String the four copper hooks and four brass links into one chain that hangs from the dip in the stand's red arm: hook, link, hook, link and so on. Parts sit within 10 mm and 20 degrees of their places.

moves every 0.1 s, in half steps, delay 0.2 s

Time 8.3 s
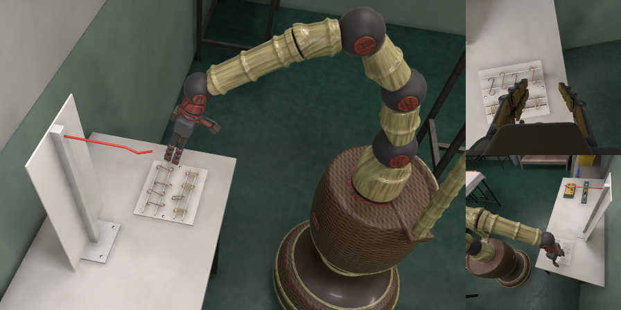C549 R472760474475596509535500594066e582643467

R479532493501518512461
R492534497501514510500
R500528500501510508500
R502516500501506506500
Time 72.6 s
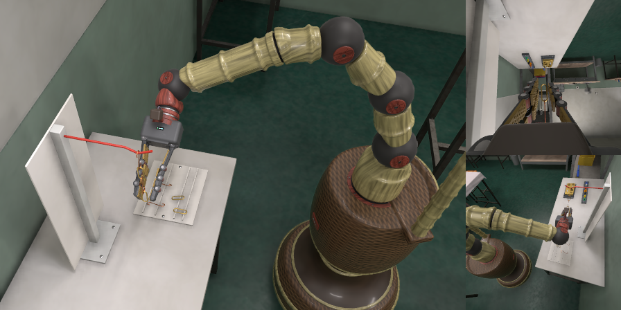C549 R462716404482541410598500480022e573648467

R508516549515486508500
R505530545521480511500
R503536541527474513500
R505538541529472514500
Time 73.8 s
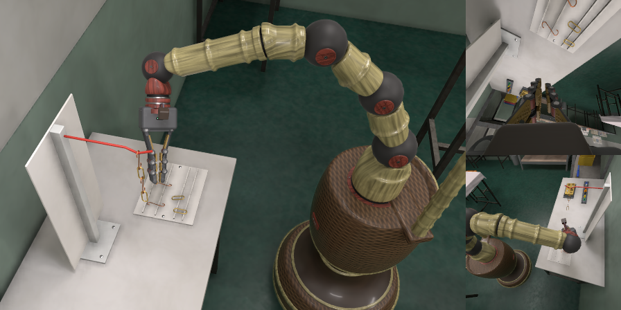C549 R465734429502574433594521527008e565654471

R505540541528472516500
R503538541528474516500
R503538541530474516500
R503538541531472514500
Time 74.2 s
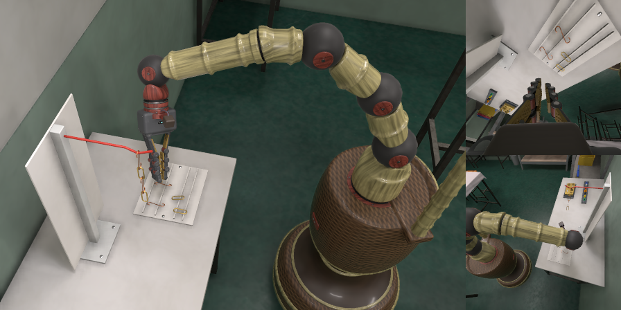C549 R465743438505587451584522549008e564655469

R505540541531472514500
R503540539529474514500
R504540537528474516500
R502538531528474516500
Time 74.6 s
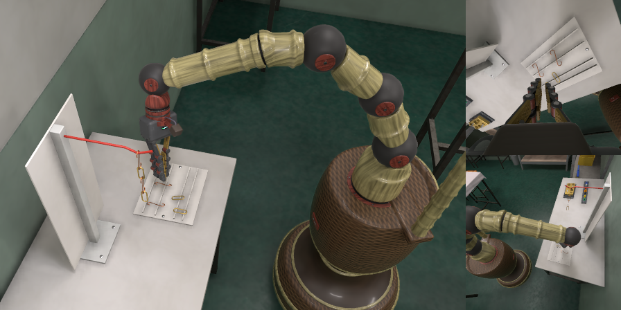C549 R466751445504594467573519566008e564655467

R503542525528474516500
R502542514527476513500
R501542508525478513500
R501534504521482511500
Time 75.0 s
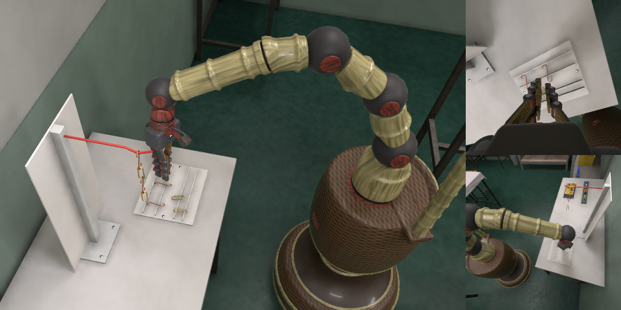C549 R466761452498599489556510582008e566654464

R502524500515486508500
R502512500509492505500
hold
hold
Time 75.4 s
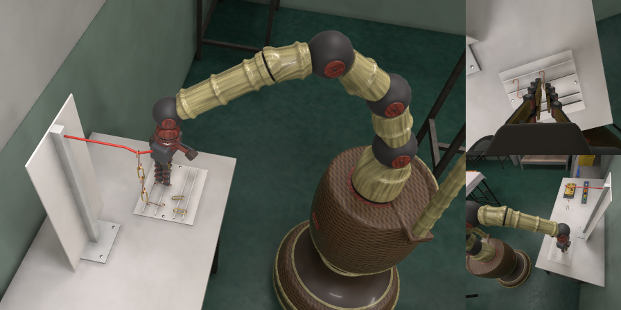C549 R466768453491600503544501590008e567654461

hold
R502500502
R502506502500498500500
R500512500
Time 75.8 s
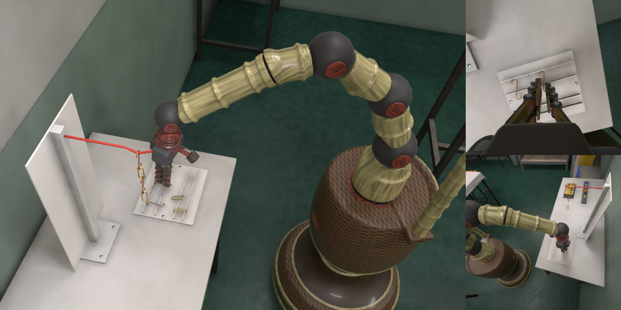C549 R466769453490599504543500590008e567654460

R500516500500498498500
R502518500
R502518502500498500500
R502514502
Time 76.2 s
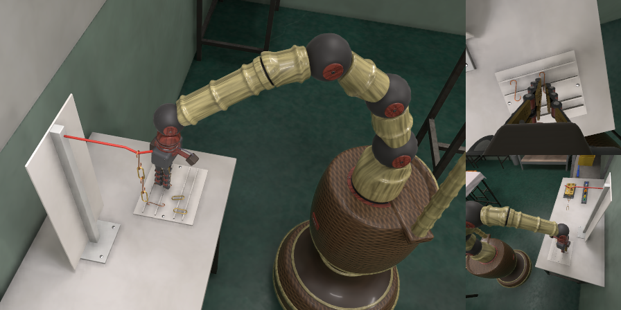C549 R466773453491599505542500591008e566655460

R502508500
hold
hold
R502504502500500500492
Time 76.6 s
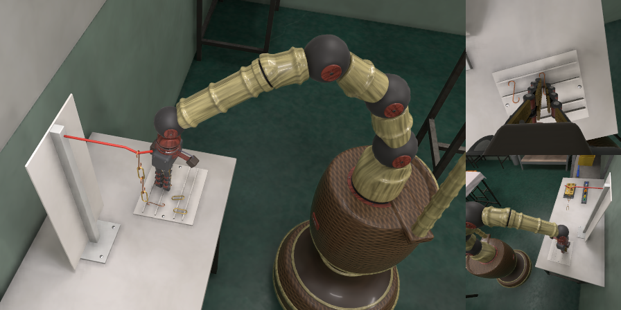C549 R466775453490599504541500591008e565656460

hold
hold
hold
R504504502
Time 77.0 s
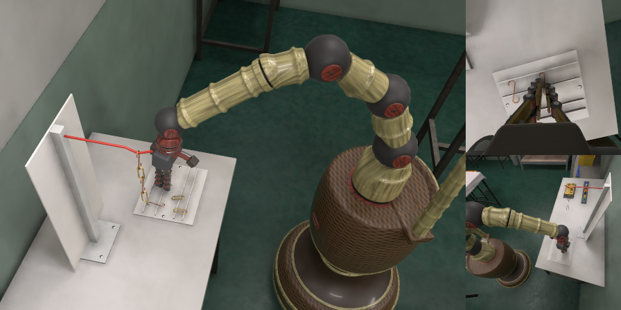C549 R466775453490599504541500591007e565656460

hold
hold
hold
R504502502
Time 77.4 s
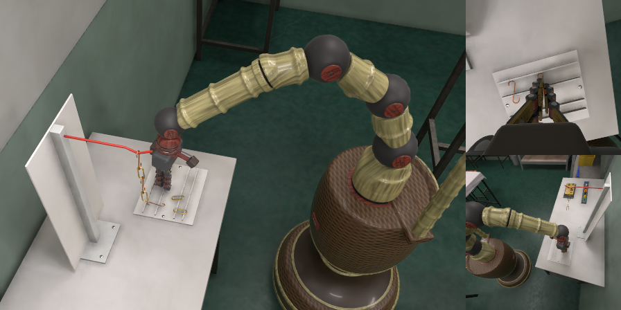C549 R465775453490599504541500591001e565656460

R504498502
R504492502
R502484502500504500500
R498476502501508504500
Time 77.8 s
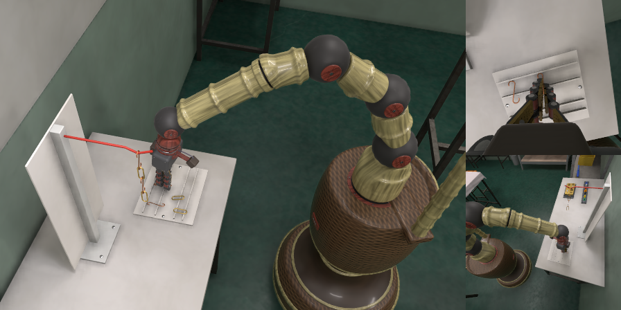C549 R466775453490599504541500591000e565656460

R494480499505514511500
R490488499508518515500
R492494499506518513500
R494496501505514509500
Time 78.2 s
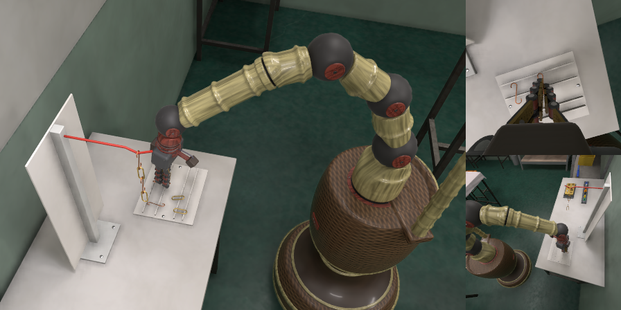C549 R465772453486599507547500588000e567655459

hold
R500496500502502502500
R500496500500500502500
hold
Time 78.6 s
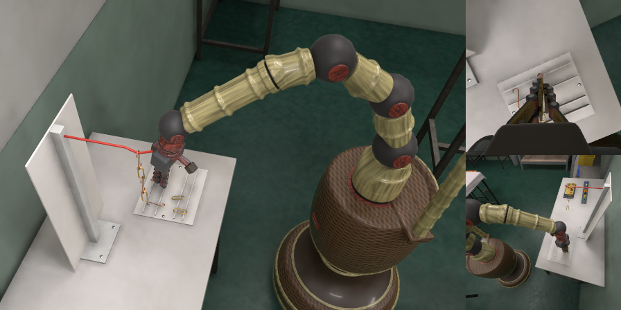C549 R463772453482598512554500584000e568654458

hold
R502498502502500498500
R500500502506498497500
R500502502508496497500
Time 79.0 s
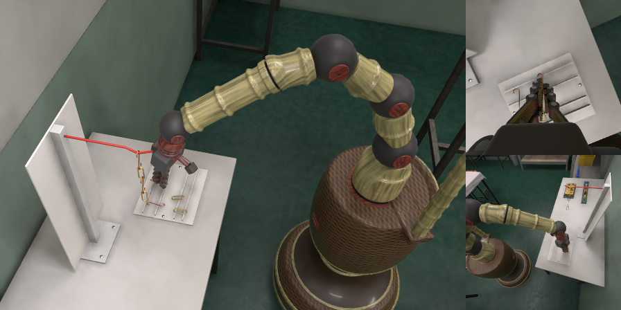C549 R463772453481598512554500584000e568654458

R500506500506496497500
R502506502504498499500
R502504500502500498510
R502500500500500500503
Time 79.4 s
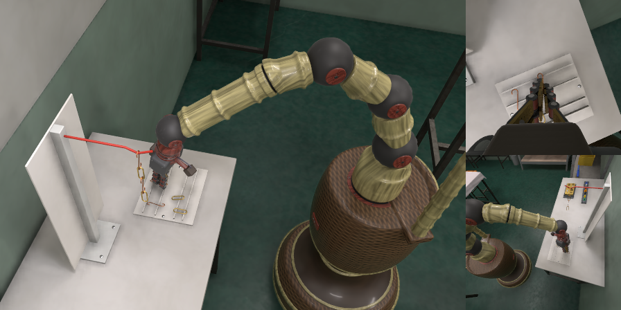C549 R463773453484597516552495585000e567656457

hold
hold
hold
hold
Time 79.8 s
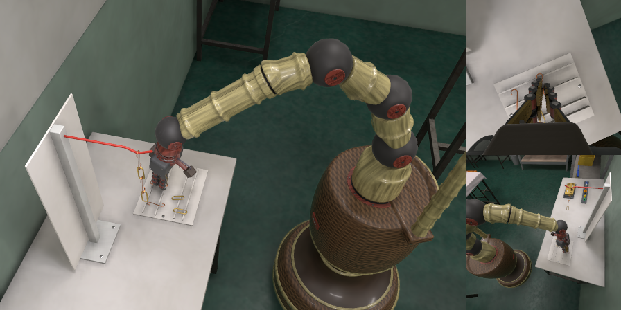C549 R463774453484597517552494585008e566656456

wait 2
R502496502
R500492502500500502500
R498488504499500506500
R493486509500502516500
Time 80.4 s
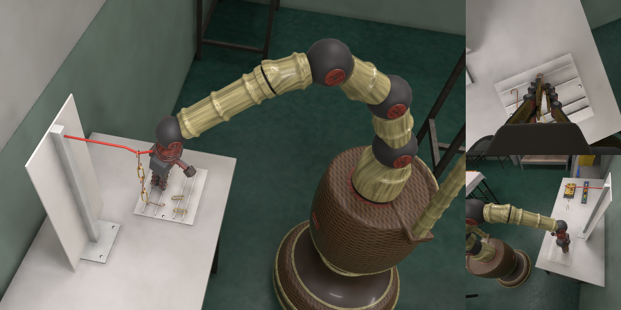C549 R463774453484597516552494585008e566656456

R488486515499504524500
R488490515499504526500
R491492511497502522500
R495496505499502512500
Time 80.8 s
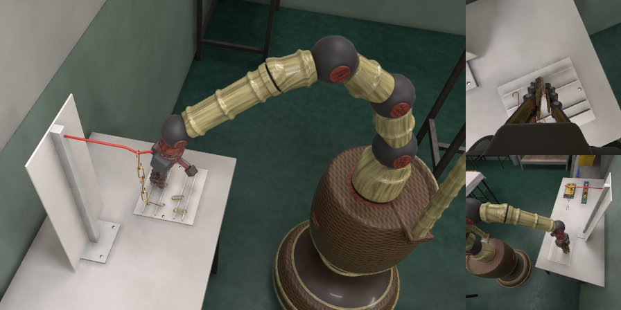C549 R461772454475595517553499585008e570654457

hold
hold
hold
hold
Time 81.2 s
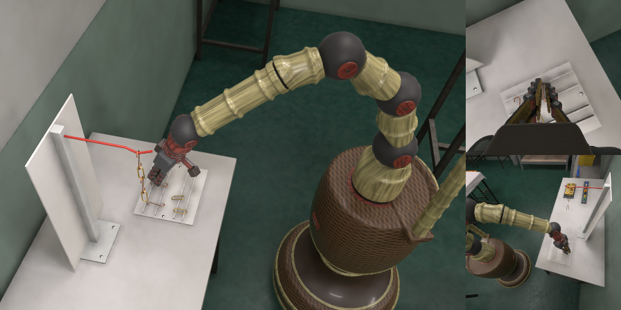C549 R460772456466593516555505584008e572652458

hold
R502498502500498502500
R502500502
R502506502500498500500
R502510500500498500500
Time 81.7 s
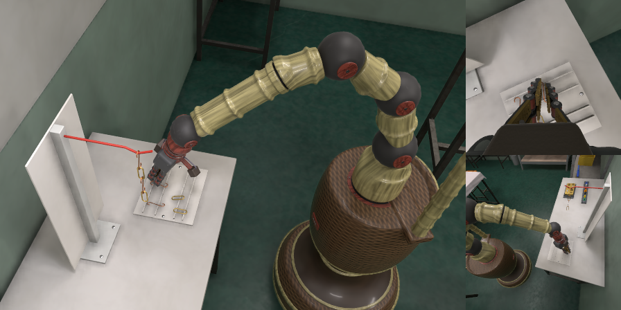C549 R460772456466593516554505584008e573652458

R502512500
R502510500
R502508500
hold
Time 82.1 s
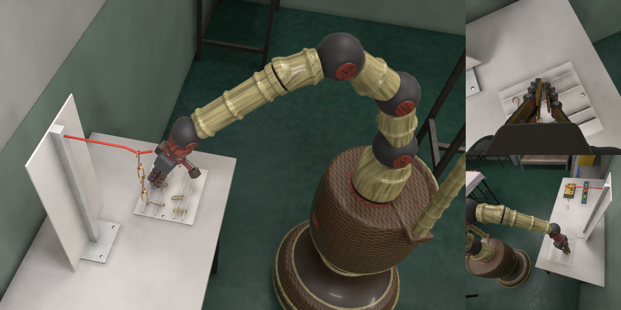C549 R460774456465593516553505585008e572653458

R502500502
R502498502500500500492
hold
hold
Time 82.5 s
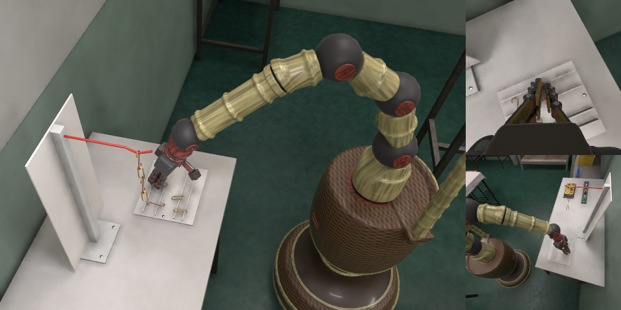C549 R460775456465592516553506585008e571654458

hold
hold
hold
hold
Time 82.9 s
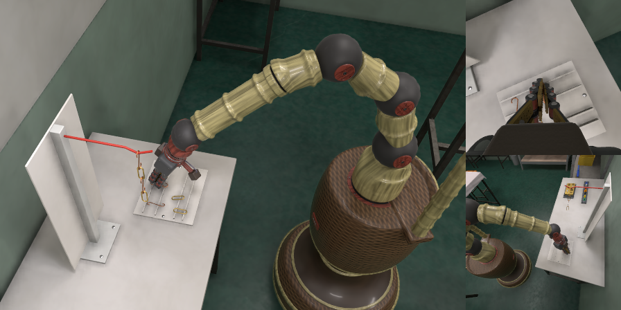C549 R460775456465593516553505585001e571654458

hold
hold
R502486500
R502476500
